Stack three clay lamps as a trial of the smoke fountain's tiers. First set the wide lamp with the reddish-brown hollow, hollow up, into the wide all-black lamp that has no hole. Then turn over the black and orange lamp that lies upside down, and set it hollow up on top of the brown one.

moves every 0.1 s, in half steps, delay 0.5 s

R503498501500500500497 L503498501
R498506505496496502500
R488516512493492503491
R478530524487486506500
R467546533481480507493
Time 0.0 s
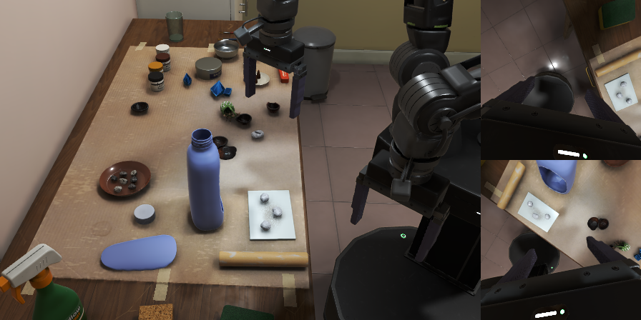C541 R517639456500600500425500566110e592552490 L562653376500600500425500566110e643561387

R463554538477476509500
R460556541476474509493
R460556541475474512500
R460556541475474512494
R460556541477474511500
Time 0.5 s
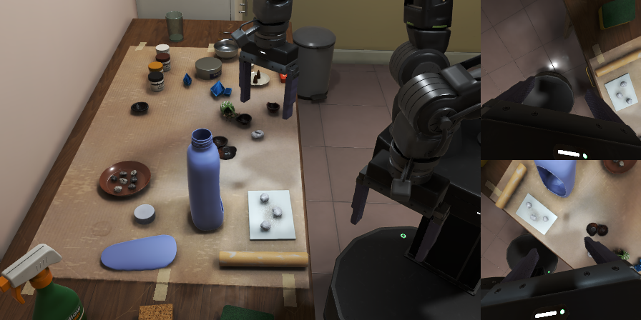C541 R513644460498600492419503559097e591552491 L562653376500600500425500566110e643561387

R460556541477474511493
R461554543477474511500
R460554546477474511494
R459550544477474511500
R461544543477474511500
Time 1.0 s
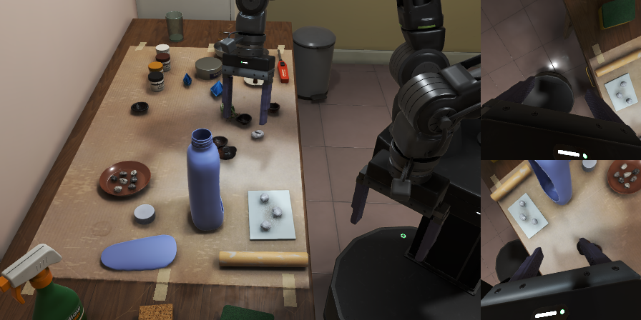C541 R501661471494595468407507537081e581554494 L562653376500600500425500566110e643561387

R469534537480478510500
R479522526486486507500
R488510512493492503500
R497502504496496502497
hold
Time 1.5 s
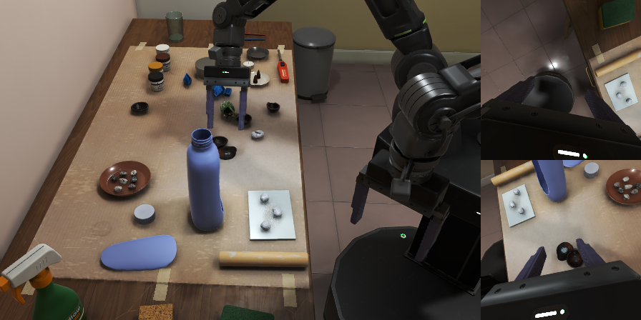C541 R489676483497584446401503512068e558566497 L562653376500600500425500566110e643561387

R503498501
hold
hold
hold
hold
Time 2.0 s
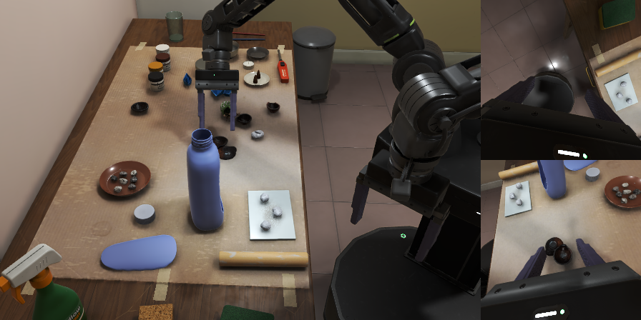C541 R485681488500578438400500501068e547577502 L562653376500600500425500566110e643561387

hold
R504496500
R504494500
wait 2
R502500499
R504512500
R504526500
R504534500
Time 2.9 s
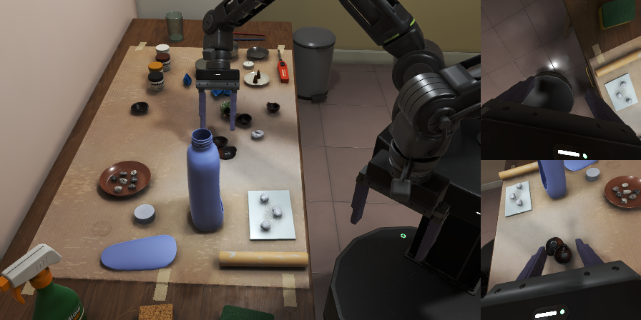C541 R485680488499579438400500501065e547576502 L562653376500600500425500566110e643561387

R504536500
R504532500
R503524501
hold
R502500499
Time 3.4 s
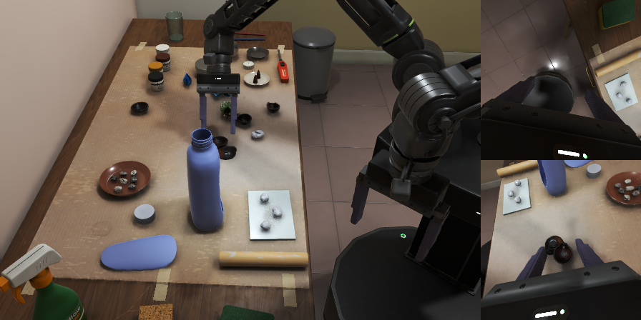C541 R485684488499578438400500501065e546578502 L562653376500600500425500566110e643561387

R502498499501500502478
hold
hold
R503498501
hold
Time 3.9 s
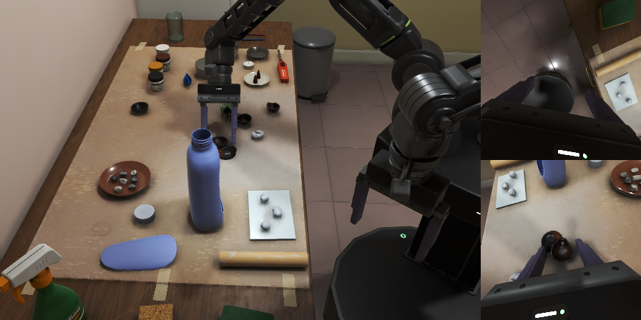C541 R485691488499578438400500501065e543581503 L562653376500600500425500566110e643561387

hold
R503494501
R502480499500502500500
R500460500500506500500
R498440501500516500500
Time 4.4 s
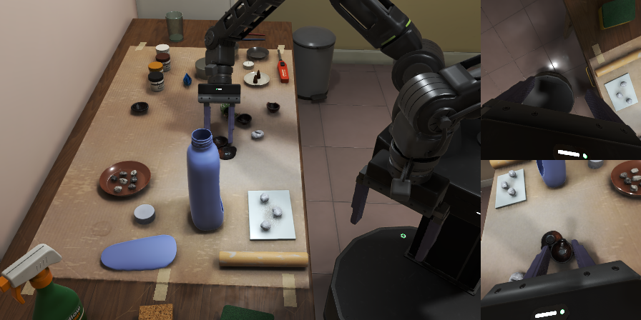C541 R485691488499579438400499501048e544581503 L562653376500600500425500566110e643561387

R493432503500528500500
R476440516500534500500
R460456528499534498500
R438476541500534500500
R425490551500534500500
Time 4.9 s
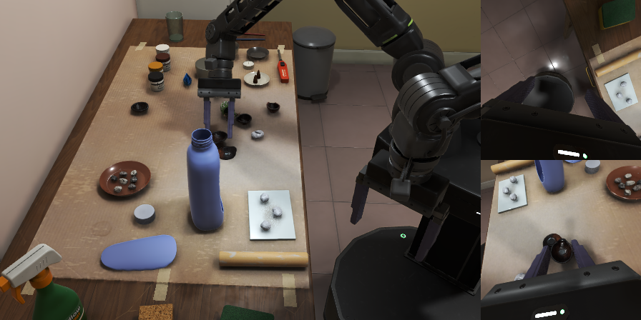C541 R485687488497579438400499503047e546578503 L562653376500600500425500566110e643561387

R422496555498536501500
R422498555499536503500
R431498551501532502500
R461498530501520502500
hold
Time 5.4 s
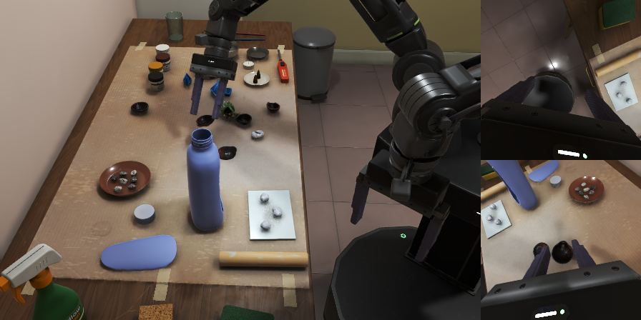C541 R473674495478579443407500536049e552572502 L562653376500600500425500566110e643561387

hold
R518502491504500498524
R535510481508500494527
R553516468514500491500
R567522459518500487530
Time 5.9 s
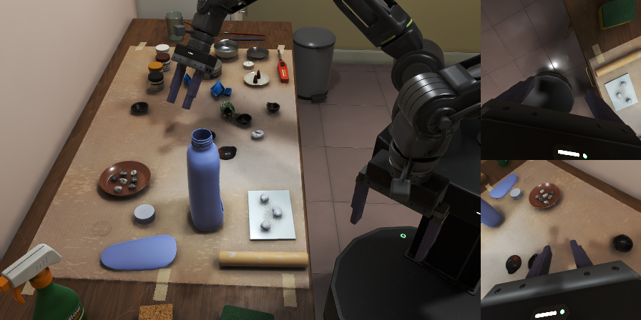C541 R457674507464579450419501558043e546579504 L562653376500600500425500566110e643561387

R570530460518500487500
R561538466517500490500
R539546479510498493500
R516548492
R504542498
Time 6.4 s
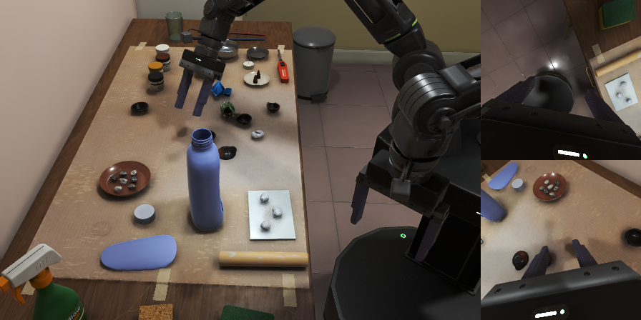C541 R464676503467583454419500558052e550574501 L562653376500600500425500566110e643561387

R502530499
R503514501
hold
hold
R502496499500500500470
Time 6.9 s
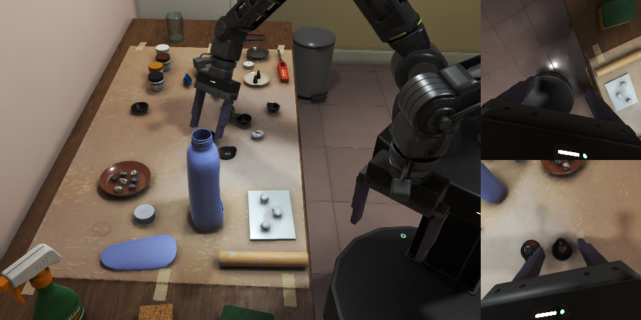C541 R476689495474590464419500558073e553570498 L562653376500600500425500566110e643561387

hold
hold
hold
hold
hold
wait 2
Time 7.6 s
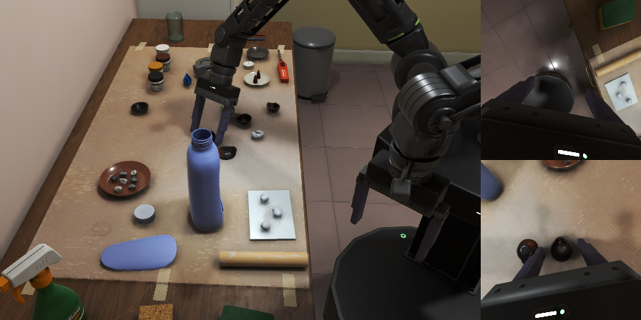C541 R476692495475590464419500558073e550572498 L562653376500600500425500566110e643561387

R503496501500502500496
R503478501
R501456502500506500500
R497434504500518500500
R488426508500528500500
R464440526500534500500
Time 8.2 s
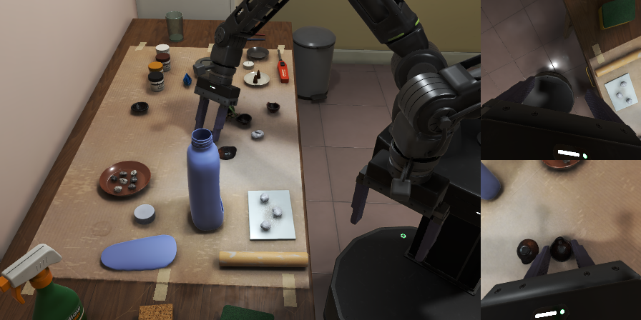C541 R476692495475590464419500558047e550572498 L562653376500600500425500566110e643561387

R438462543500536500500
R421484553500536500500
R413496559501536502500
R409498561501536502500
R410498563501536502500
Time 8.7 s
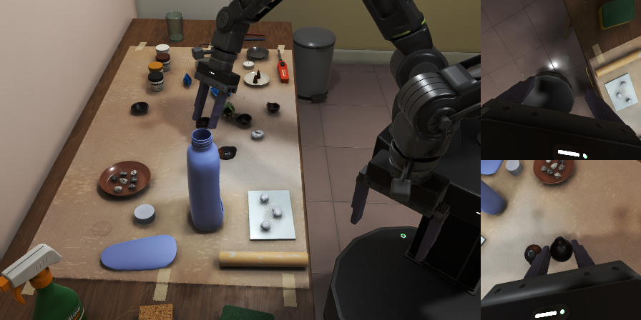C541 R475679496470590468427500568047e558565497 L562653376500600500425500566110e643561387

R412500562501536502500
R412502562502536504500
R414504561502536504500
R422506555501532502500
R443508543501526502500
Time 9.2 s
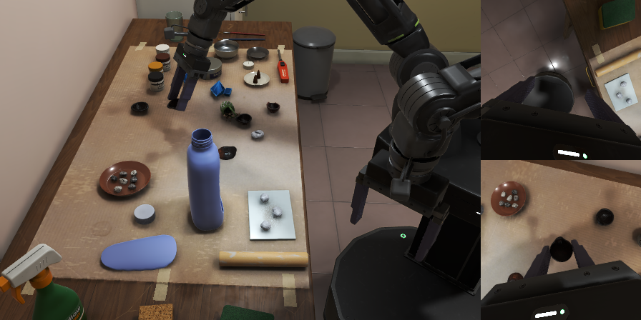C541 R453675511462590480454501589047e548573496 L562653376500600500425500566110e643561387

R463508529501518502500
R483502515499510503500
hold
R503496501501500502500
hold
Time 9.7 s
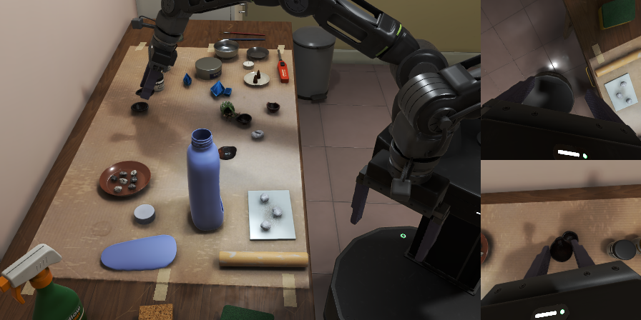C541 R429676527458590494486500599047e533594496 L562653376500600500425500566110e643561387

hold
hold
hold
hold
hold
